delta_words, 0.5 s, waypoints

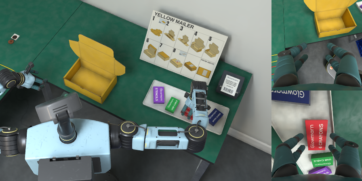R 354 1652 878, 0 100 0, -59 0 -81, 67, tips 18 -41 131, 19 42 132, -19 42 131, -19 -42 131. L -413 1500 949, 42 77 49, 76 0 -65, 50, tips 19 33 131, 19 -33 131, -19 -33 131, -19 33 131. Base. Camera 1692, 4 86 51, 100 -4 0

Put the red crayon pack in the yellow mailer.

R down 14 near 1 tipaway 0 open 1t500501500i500500500m500500500r500500500 L right 0 open 1i500499500m500500500r500500500 B500500500
